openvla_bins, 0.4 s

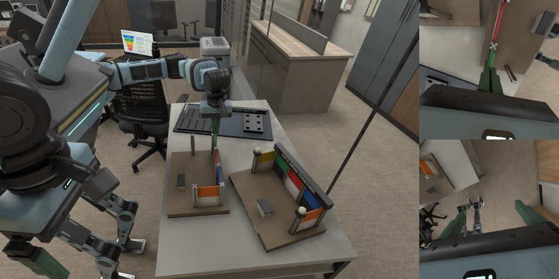R -188 130 320, 0 77 64, -9 64 -77, 110. L 22 -36 847, -1 78 63, -100 5 -7, 3. Base. Camera 699, 1 -77 -63

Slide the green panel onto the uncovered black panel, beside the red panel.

128 128 128 128 128 128 255 128 132 131 128 128 128 0 128 128 128
